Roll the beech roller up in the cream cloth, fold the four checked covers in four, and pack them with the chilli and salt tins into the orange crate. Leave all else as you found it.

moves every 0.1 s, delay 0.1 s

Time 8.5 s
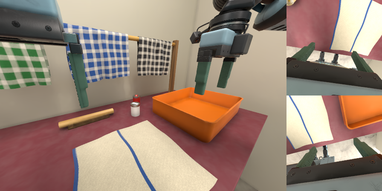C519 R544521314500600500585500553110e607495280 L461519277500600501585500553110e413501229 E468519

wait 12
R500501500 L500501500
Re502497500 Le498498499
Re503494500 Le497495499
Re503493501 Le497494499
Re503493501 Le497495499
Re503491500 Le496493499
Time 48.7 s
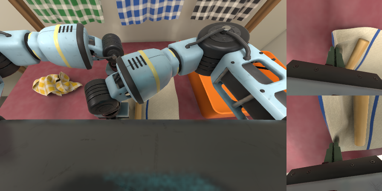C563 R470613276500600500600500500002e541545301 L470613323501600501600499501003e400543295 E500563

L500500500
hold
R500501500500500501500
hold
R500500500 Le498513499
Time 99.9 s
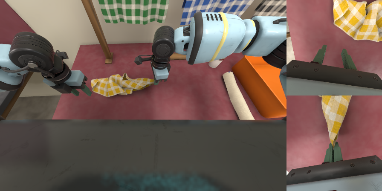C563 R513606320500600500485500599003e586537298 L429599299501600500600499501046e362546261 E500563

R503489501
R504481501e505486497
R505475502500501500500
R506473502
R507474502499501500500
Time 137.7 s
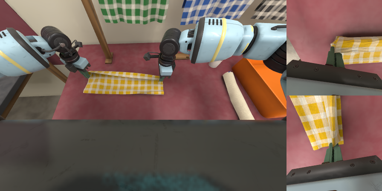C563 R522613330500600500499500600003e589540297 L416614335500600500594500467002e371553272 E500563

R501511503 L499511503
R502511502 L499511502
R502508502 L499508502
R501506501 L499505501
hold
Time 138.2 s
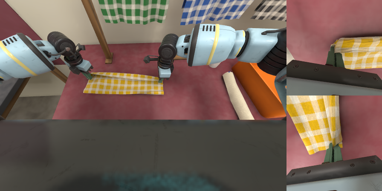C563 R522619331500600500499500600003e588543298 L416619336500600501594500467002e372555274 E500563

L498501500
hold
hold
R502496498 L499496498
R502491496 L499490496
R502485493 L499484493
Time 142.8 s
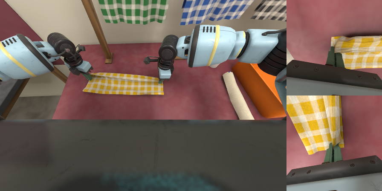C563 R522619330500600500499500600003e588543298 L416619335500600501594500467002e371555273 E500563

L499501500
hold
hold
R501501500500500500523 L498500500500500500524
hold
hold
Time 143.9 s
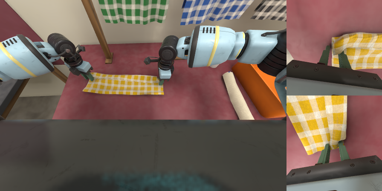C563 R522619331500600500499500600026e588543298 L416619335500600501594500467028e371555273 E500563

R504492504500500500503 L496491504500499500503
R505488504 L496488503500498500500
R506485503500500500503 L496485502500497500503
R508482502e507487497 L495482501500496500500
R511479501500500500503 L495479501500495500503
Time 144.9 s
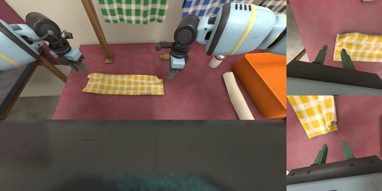C563 R535603331500600500512500599044e598534293 L412603336500600500598500479044e370549272 E500563

R535488486500515500500e529491480 L503488487500497500500
R530491488499512500500 L502491489500497500500
R522494492499508500500 L501495492
R511498496 L501498496
R503500499500501499500
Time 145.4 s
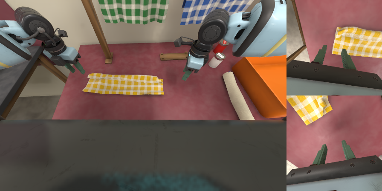C563 R550598325500600500533500594044e613531283 L413598330500600501599500484044e367547269 E500563

hold
hold
R497500502500499500503 L500501501500496500503
R493500503500498500507 L501501503500492500507
R488500505500498500500 L502501506500488500500
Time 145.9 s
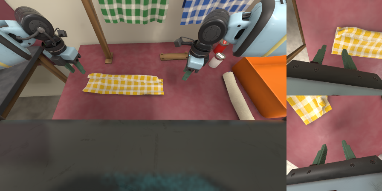C563 R548598326500600500532500595051e611531284 L414598331500600501599500490051e367548269 E500563

R486500507500497500504 L502500508500485500504
R486501507500497500500 L502501508500484500500
R486502507500497500504 L501501507500484500504e504497505
R486502506500497500500 L502501507500484500500
R486502506500497500504 L502501507500484500504
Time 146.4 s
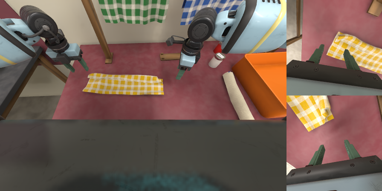C563 R542599329501600500527500596059e606532288 L414599334500600501599500516059e369548272 E500563

R487503506500496500500 L502503506500484500500
R488502507500496500504 L501503506500484500504
R488502506500497500500 L502503506500484500500
R489503505500497500504 L502503506500485500503
R489503505501497501500 L502503506500485500500
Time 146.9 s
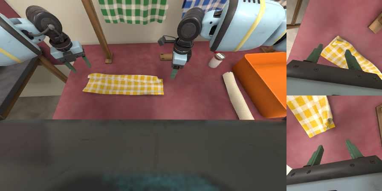C563 R534600333501600499521500598071e598533293 L416600338500600500588500547070e372549275 E500563

R489503505501497501504 L501503505500484500504
R490503505500497500500e489498505 L501503505500484500500
R491504505500497500504 L501504505500484500504
R491504504500497500500 L502504504500484500500
R492505504500497500504 L501505504500484500504
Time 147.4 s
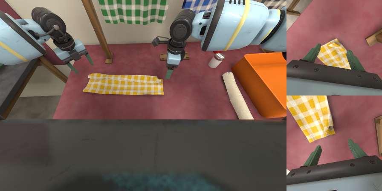C563 R529602335500600500516500599079e594534295 L416602341500600500572500569078e374550276 E500563

R492504504500496500500 L501504504500484500500
R493504503500497500504 L501505504500484500504
R494505503500497500500 L501505503500484500500
R494505503500497500504 L501505503500484500504
R495505503500497500500 L501505503500485500500
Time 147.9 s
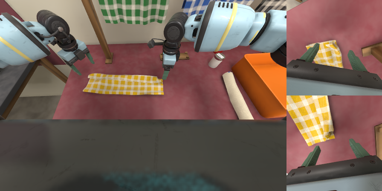C563 R525605337500600500509500600091e589536297 L417605343500600500545500589090e375551278 E500563

R495505502500496500504 L501505503500485500504
R496506502500497500500 L501506502500484500500
R497506502501497500504 L501506501501484500504
R498506501501497500500 L500506501500484500500
R498506500500497500503 L500506501500484500503
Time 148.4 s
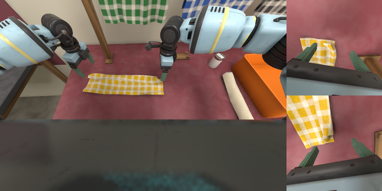C563 R523608338500600500503500600099e587538298 L417608344500600500520499598098e376553278 E500563

R498506501500497500500 L500506501500485500500e500499501
R499506501500497500500 L500506501500487500500
R500508500 L500507500500492500500
R500509500 L501510499
R500512499 L500512500
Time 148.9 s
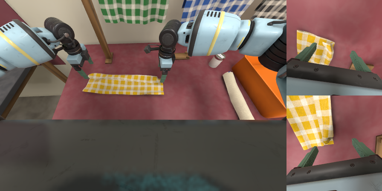C563 R523611338500600500499500600102e586539298 L417611344500600500498500600101e376553279 E500563

R500513500e497503501 L500513500
R500515500 L500515500
R500514500 L500515500
R500513500 L500512500
R500508500 L500508500
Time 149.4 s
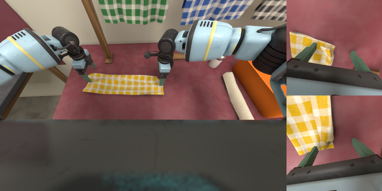C563 R523619338501600500499500600102e585543299 L417619344500600500498500600101e377556279 E500563

R500504500
hold
hold
hold
R499500502 L500500503
R497500505500500500490 L500500505500500500490
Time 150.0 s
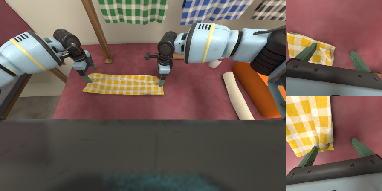C563 R523620339501600500499500600102e585544299 L417620344500600500499500600101e377557279 E500563

R498500506 L500500506
R499500506500500500485 L500500506500500500482
R500500506 L500500506
R500500506500500500490 L500500506500500500490
R500500506 L500500506
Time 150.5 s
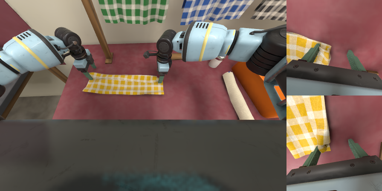C563 R522620342501600500499500600075e583545299 L417620347500600500499500600074e379557281 E500563

R500500506500500500489 L500500505500500500490
R500500506 L500500505
R499500506500500500491 L500500506500500500490
R499501506 L500501506
R500501506500500500489 L500501506500500500490
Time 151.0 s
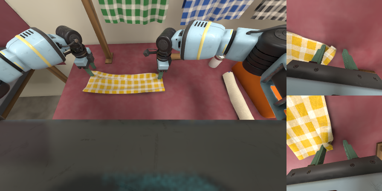C563 R522620345501600500499500600052e581545300 L417620351500600500499500600051e381557282 E500563

R500501506 L500502506
R500501506 L500501506
hold
L500500501
hold
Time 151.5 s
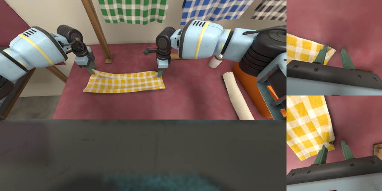C563 R522621347501600499499501600041e579546300 L417621353500600500499500600041e384558284 E500563

R500500500501500500490 L500500500501500500490
hold
L500501500500500500500
hold
L500500500
hold
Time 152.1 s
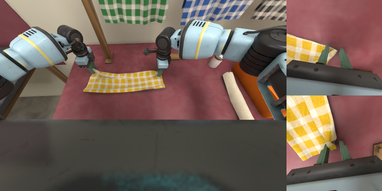C563 R522621347501600500499500600031e579546300 L417621353500600500499500600031e384558284 E500563

hold
R501498499500500500503
R503495498 L500499501500500500491
R504494498500500500496
R504496498499500500481 L500499501500500500489
R503498498 L500499501
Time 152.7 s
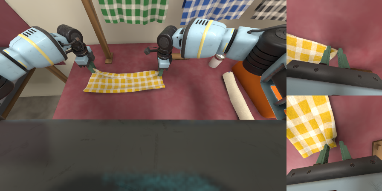C563 R523619346500600500499500600017e581545300 L417620353500600500499500600013e384558284 E500563

R501499499500500500500
hold
hold
R500501500500500500493 L500500500500500500494
R500501500500500500493 L500500500500500500494
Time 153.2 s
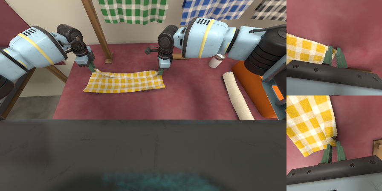C563 R523618346500600500499500600008e582545300 L417620353500600500499500600007e384557284 E500563

R500500500500500500495 L500500500500500500495
hold
hold
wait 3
R500496500 L500496499
R500491499e501492500 L500491499
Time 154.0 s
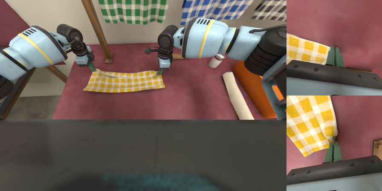C563 R523618346500600500499500600002e582545300 L417620353500600500499500600002e384557284 E500563

R500486499e501488500 L500486498
R501484499 L500483496
R500484498 L500482495
R500484498 L501483494
R500484497 L501483493
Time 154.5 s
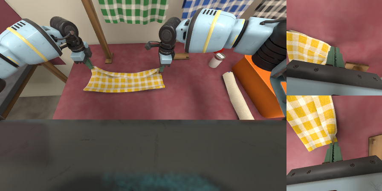C563 R523611345500600500499500600002e583540299 L417612351500600501499499600002e382554283 E500563

R500485496 L500483492
R500486496 L500484491
R500486495 L501484490
R500486494 L501485488
R500487494 L501486488
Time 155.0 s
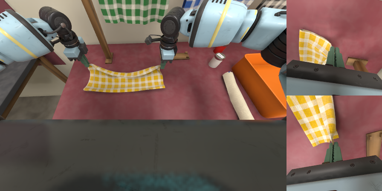C563 R523603343500600500499500600002e585536299 L418603347500600501499499600002e378551281 E500563

R500490495 L500489490
R500494496 L500492493
hold
R500499500 L500499499
hold
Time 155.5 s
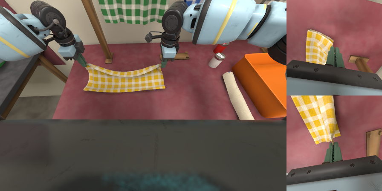C563 R524599341500600500499500600002e586534298 L418599343501600500499500600002e375549278 E500563

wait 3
R500496498 L499495498
R501490496 L498490495
R502484494e503489498 L497485492
R502482492e506487496 L497483490
R503482490 L496482489
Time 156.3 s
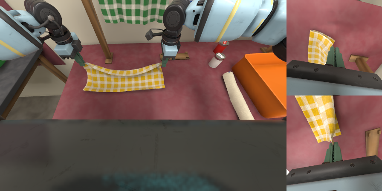C563 R524595340500600500499500600002e587531297 L417595341501600501499499600002e374548277 E500563

R502483489 L497482488
R502484489 L498483487
R502486489 L497486487
R502488488 L497488486
R501489486 L498489485
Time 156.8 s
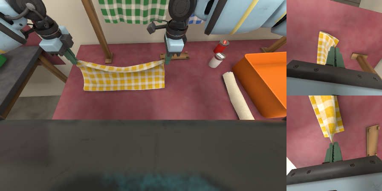C563 R525586334500600500499500600002e591526295 L415586334501600501499499600002e370544273 E500563

R501491486 L499491485
R501493486 L499493485
R501495484e507493496 L499495483e493494491
R501495482 L499495482
R501495481499500500500 L499495481
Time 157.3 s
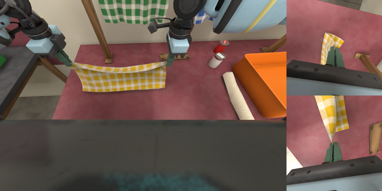C563 R526581325500600501499499600002e596522292 L415581324500600501499499600002e365542266 E500563

R501496480 L500495480
R501496480 L500496479
R501496480 L500497479
R501497479 L500498479
R500499480 L500499480
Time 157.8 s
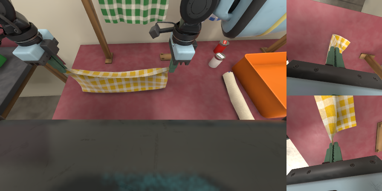C563 R526579314500600500499500600002e599521290 L415579313501600501499499600002e361541260 E500563

R500500481e504494496 L500500481
R500501481 L500501481
R501503480 L500502481
R500504481 L500504481
R500506481 L500506481
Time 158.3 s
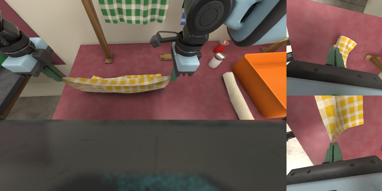C563 R526579305500600500499500600002e601520288 L415579304501600501499499600002e358541254 E500563

R501507481 L500507481
R501508481 L500508482
R500509482 L500509483
R500508486 L500508486
R500506490 L500506490
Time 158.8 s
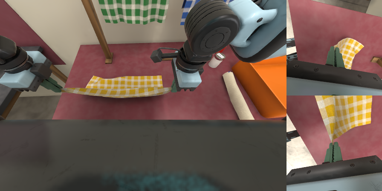C563 R526583295500600500499500600002e602521288 L415584294501600501499499600002e355542247 E500563

R500503495 L501503495
hold
L500500500
hold
hold
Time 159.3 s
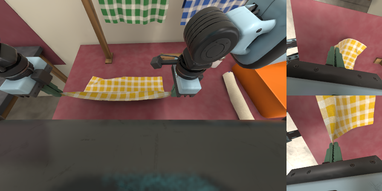C563 R526585292500600500499500600002e602522288 L415585291501600500499500600002e354542245 E500563

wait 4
R500495504 L499495504501500500500
R501489509501500500500 L499488509502500500500
R501483514e501488496 L499482514503500500500
R501479517502500500500e499487496 L499479517503500501500
R500477518 L499478518503500501500
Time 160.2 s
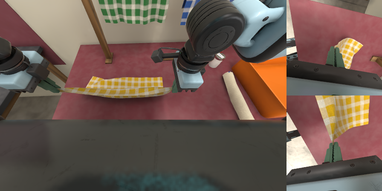C563 R526581296500600501499499600002e603519287 L415581295501600503498497600002e355541247 E500563

R501478518502500500500 L499478518503500500500e504493511
R501478518502500500500 L500477518504500500500e504492510
R501478518502500500500 L500477518504500500500e505492511
R500478518503500500500 L500478518504500500500
R501479518 L499479518504500500500
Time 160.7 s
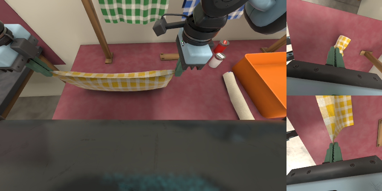C563 R527567306500600505499495600002e602514286 L414567305500600510499490600002e358537254 E500563

R501479518502500500500 L499479518504500500500
R501479518502500499500 L500479518504500500500
R501478518503500499500 L500478517504500501500
R501477518503500500500 L500477517505500501500
R501476518503500500500e495489498 L500476517505499500500
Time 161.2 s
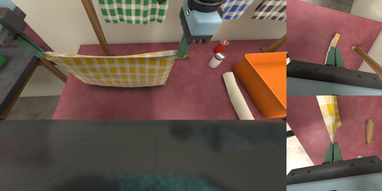C563 R527555316501600508499492600002e599510286 L414555315500599517499483599002e362533261 E500563

R501477518e493488498 L501477517504500500500e507486508
R501478518502500500500 L501478518505500500500e506485506
R501481518503500500500 L501481518505500500500e507487507
R501483518503500500500 L500484518505500500500
R501487517503500500500 L500487517504500500500
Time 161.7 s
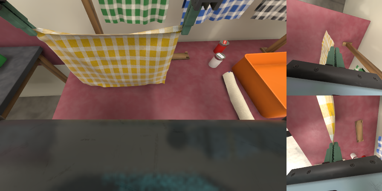C563 R528544324500599512499488599002e596506285 L414544323500597524498476597002e365528264 E500563

R501491517 L500490517503500500500
R500493517502500500500 L501492517503500500500
R500495518502500500500 L501495517503500500500
R500495517503500500500 L500496517
R500497513 L499498514502500500500
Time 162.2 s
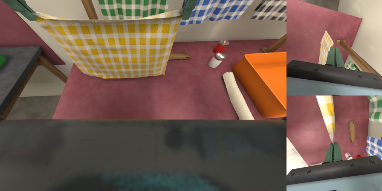C563 R528540334500599515499485599002e592505287 L415539332500595530498470595002e368526269 E500563

R500499509 L500499509
R500500505 L500499504
hold
L500500500
hold
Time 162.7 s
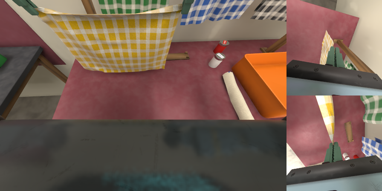C563 R528539338500599517499483599002e590505288 L415539337500595531499469595002e370526270 E500563

hold
hold
hold
hold
hold
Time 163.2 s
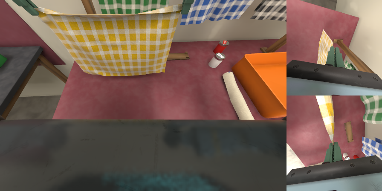C563 R528539338500599517499483599002e590505288 L415539337500595531498469595002e370526271 E500563

hold
hold
hold
hold
hold
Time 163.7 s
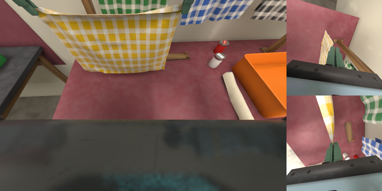C563 R528539338500599517499483599002e590505288 L415539337500595531498469595002e370526270 E500563

hold
hold
hold
hold
hold
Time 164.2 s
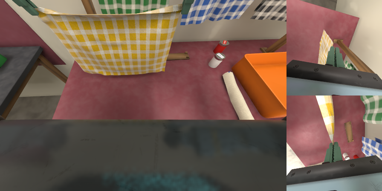C563 R528539338500599517499483599002e590505288 L415539337500595531498469595002e370526270 E500563

hold
hold
hold
hold
hold
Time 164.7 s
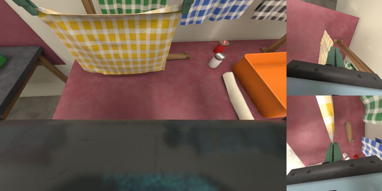C563 R528539338500599517499483599002e590505288 L415539337500595531498469595002e370526270 E500563

hold
hold
hold
hold
hold
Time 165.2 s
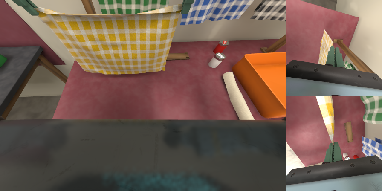C563 R528539338500599517499483599002e590505288 L415539337500595531498469595002e370526270 E500563

hold
hold
hold
R501501494 L500500494499500500500
R501501487498500500500 L500501487
R502501480496500500500 L500502481498500500500e493495489
